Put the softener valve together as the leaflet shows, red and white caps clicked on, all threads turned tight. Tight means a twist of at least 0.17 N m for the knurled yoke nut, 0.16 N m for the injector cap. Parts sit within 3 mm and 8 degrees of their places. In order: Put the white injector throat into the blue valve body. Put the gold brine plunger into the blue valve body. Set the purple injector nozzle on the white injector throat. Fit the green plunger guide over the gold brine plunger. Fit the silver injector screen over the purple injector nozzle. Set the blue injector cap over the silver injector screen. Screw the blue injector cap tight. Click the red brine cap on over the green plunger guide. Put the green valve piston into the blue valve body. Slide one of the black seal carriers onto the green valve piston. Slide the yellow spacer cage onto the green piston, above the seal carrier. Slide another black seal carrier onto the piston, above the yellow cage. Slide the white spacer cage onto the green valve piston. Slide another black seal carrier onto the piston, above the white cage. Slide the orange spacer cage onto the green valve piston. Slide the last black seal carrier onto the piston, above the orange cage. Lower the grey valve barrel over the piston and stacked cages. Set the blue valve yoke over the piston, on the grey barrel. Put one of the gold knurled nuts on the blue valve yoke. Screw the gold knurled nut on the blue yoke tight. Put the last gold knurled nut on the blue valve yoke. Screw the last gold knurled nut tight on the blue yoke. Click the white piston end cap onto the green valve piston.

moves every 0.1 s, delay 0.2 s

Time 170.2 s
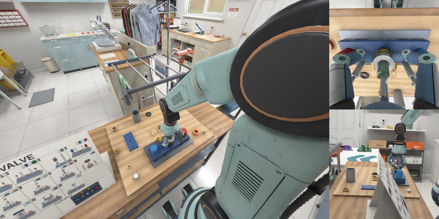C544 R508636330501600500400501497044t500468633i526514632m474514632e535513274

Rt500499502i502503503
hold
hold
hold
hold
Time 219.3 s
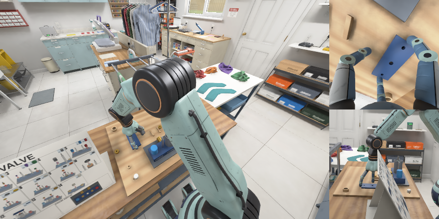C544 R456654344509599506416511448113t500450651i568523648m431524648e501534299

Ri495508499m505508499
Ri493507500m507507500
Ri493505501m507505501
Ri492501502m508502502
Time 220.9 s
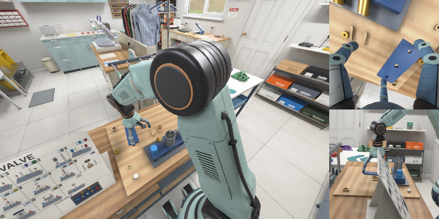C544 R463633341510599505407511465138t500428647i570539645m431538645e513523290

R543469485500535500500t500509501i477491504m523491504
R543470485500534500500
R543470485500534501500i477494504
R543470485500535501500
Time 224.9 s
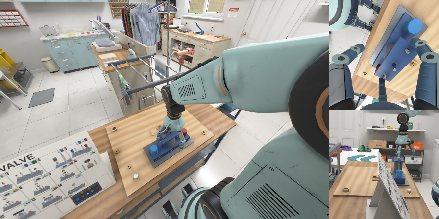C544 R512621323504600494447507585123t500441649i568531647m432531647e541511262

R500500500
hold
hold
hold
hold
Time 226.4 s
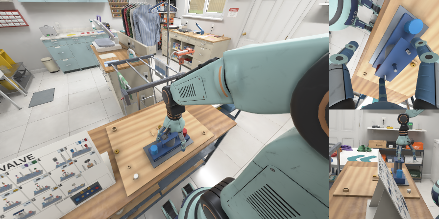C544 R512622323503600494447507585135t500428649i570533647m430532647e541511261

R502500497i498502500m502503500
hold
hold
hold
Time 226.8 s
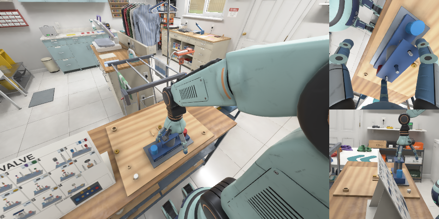C544 R513622322503600494447507585142t500418647i573541646m428541646e542510260

R500492500t500512500i490494500m511494500
R500484500i489494500
R500476500t500510500i501501500m499500500
R500471500t500507500m493504500
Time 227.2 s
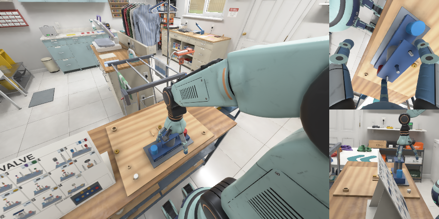C544 R513622321504600494447507585142t500419647i571540647m429541646e542510259

R500466500t500506500
R500462500t500505500
R500461500t500505500
R500461500t500505500
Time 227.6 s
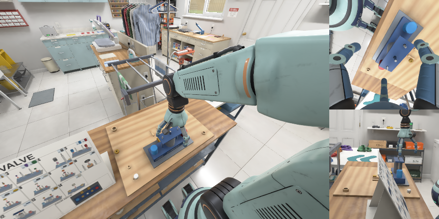C544 R513610321503600494447507585135t500433647i569540647m430540647e545510253

R499460500t500503500
R496463500499499500500
R488475500500493500500
R478488500501487500500
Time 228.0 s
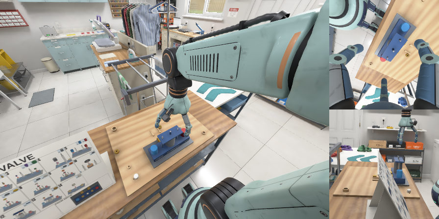C544 R513591321503600494447507584132t500440647i570540647m430541647e547511248

R471504500501482501500
R469517500501480501500t500492500i495497502m505497502
R468522500501479502500t500493500i496498500m504498500
R468523500501480502500t500502500i490495500m509494500
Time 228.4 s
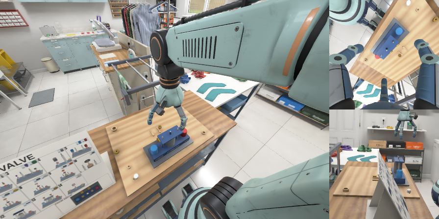C544 R505585321504600496433506574132t500440647i570540647m430541647e549510252

R468523500502480502500i492495499m508495499
R468523500501480502500i491495499m508495499
R468524500501480503500i491495499m509495499
R468523500501480503500t500502500i490494500m509495500
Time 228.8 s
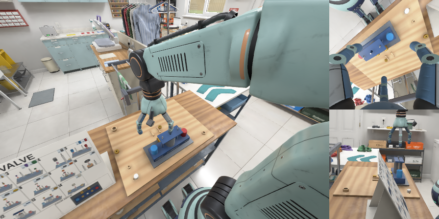C544 R492594321503600498416504553122t500437647i562536647m438536647e546510260

R468523499501480502500t500503499i489494500m510494500
R467523500501480502500t500505499i489494500m511494500
R468523500500481503500t500506500i490494500m510494500
R469523500500481503500t500507500i490494500m510494500
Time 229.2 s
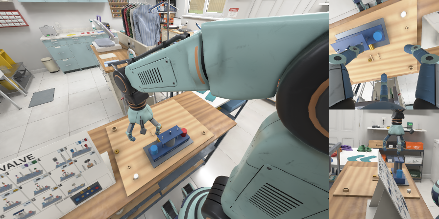C544 R476605321501600501402501521099t500442647i549528647m450529647e538511268

R468523500500480503500t500507500i490494500m510494500
R467523500500480503500t500507500i490494500m511494500
R468524500500480503500t500511500i490494500m511494500
R468523500500480502500t500512500i490494500m511494500
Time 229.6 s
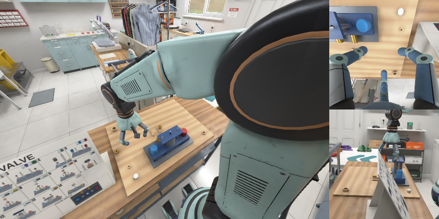C544 R464614321498600501400498496077t500449647i538522647m461522647e528514276

R469523500500480502500t500512500i491495500m509495500
R469523500499480503500t500512500i495497500m505497500
R471522500499479503500t500509500i499499500m501499500
R473521500499479503500t500505498i492495497m508495497
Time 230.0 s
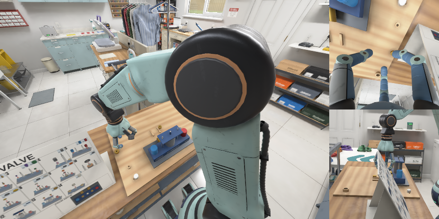C544 R448625321495600499408495462047t500464647i525514647m475514647e516519283

R477523500499483502500t500504500i499499500m502499500
R481525500500489501500t500504499i495497498m505497498
R487525500500495501500t500502501i502502501m498502501
R493523500t500502499i496498499m504498499
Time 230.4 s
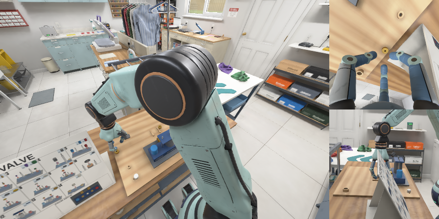C544 R436635321492600495423491437032t500473646i519511645m481511646e505526288

R497518500t500500501i503502501m497502501
R499513500
R500507500
R500502500
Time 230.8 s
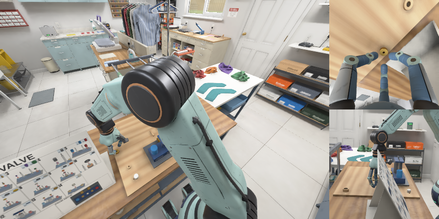C544 R432645321492600495426491433029t500476646i518511645m482511646e499531291

hold
hold
R500507500
R500515500
R500516500
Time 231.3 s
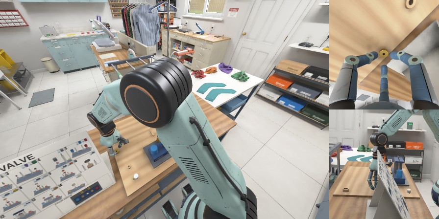C544 R432647321492600495426491433034t500475647i522512646m478513646e498532291

R500513499
R500507499
hold
hold
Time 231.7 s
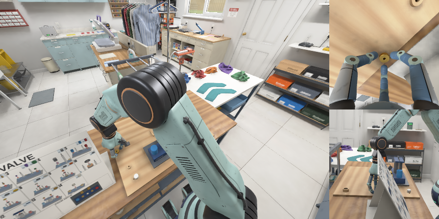C544 R432653321492600495426491433034t500475647i522512646m478513646e496534293

Rt500505500i497498500m504498500
hold
Rt500505500i496498500m504498500
Rt500505500i496498500m504498500
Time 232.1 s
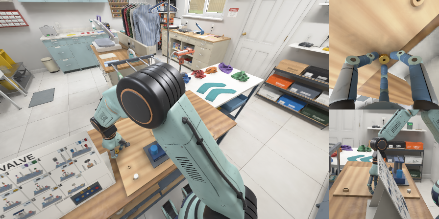C544 R432654321492600495426491433030t500478647i520512646m480512646e495534293

Rt500505500m504498500
Rt500503500i496498500m504497500
Rt500503498i497498498m503498498
Rt500509495i490493494m510494494
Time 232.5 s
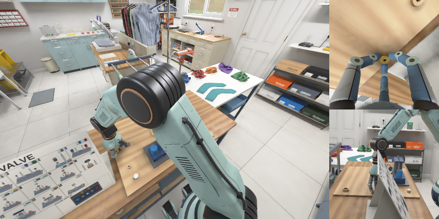C544 R432654321492600495426491433022t500482647i517510647m483510647e495534293

Rt500514492i483490490m517490490
Rt500515493i482489490m518489490
hold
Rm517490490
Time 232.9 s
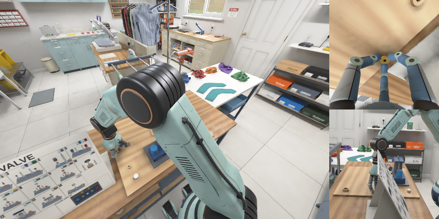C544 R432654321492600495426491433019t500484646i516510646m485509646e495534293

hold
hold
R502489501
R505478501
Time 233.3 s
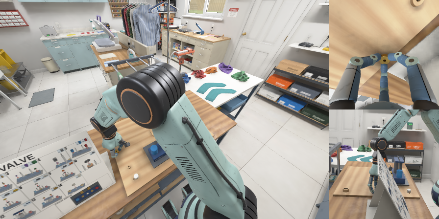C544 R432654321492600495426491433019t500484646i515509646m485509646e495534293

R512474502500497500500
R521475503500493499500
R533475506501489499500
R542475507501486499500
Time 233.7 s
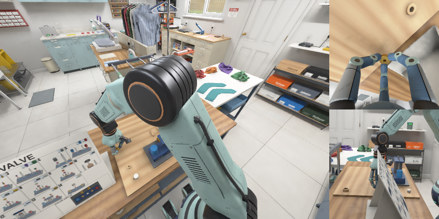C544 R436645322492600495428491431019t500484646i515509646m485509646e500530291

R545475508500486499500
R546475508500486499500
R546475508501486498500
R546475508501485498500
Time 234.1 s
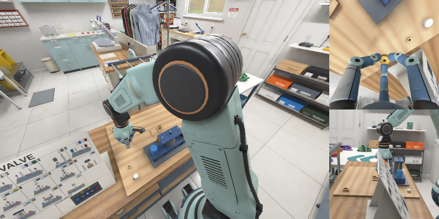C544 R451635324493600495441492420019t500484646i515509646m485509646e513522287

R546475508501485499500
R546475508501486499500t500515493i484489491m518491490
R546475508501486498500
R546475508501485498500
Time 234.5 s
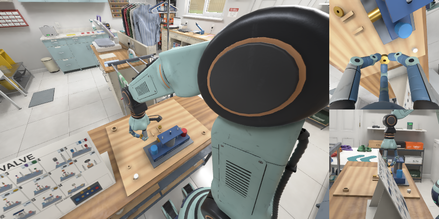C544 R474623328495600495462494408019t500484646i515509646m485509646e527515279

R546475508501485499500
R545475508501486499500
R546475508501486499500
R545477508501486499500
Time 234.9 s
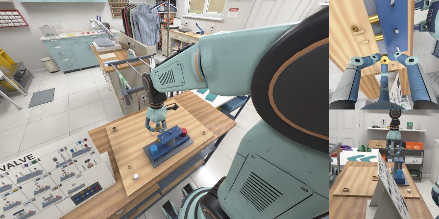C544 R494612332497600496483496402019t500484646i516509646m485510646e537512269

R540482507501485499500
R532491506501486498500
R525509505500491498500
R518525504500497499500
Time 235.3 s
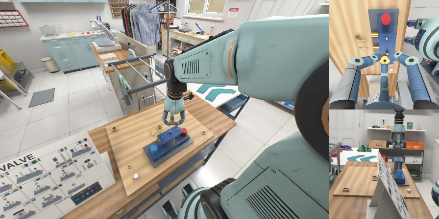C544 R512604335498600498504498400019t500484646i516509646m485510646e541511260

R510527503
R503520501t500514493i482489490
R500511499
hold
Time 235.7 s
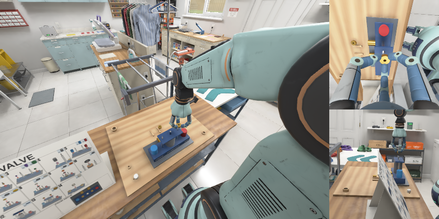C544 R519612336499600498510498400019t500484646i516509646m485510646e540511262

R500500500
hold
hold
R499501501
R499502502
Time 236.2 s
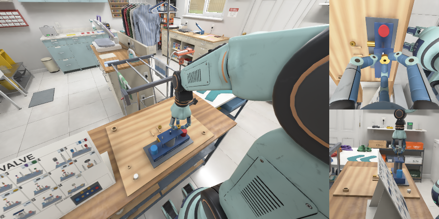C544 R519614336499600498509498400019t500484646i516509646m485510646e539511263

R499504502
R499505501
R500505500
R500505500
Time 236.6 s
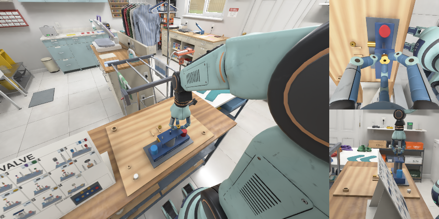C544 R518616336499600498509498400019t500484646i516509646m485510646e539511264

R500506500
R500506500
R500504500i482490490m516489490
hold
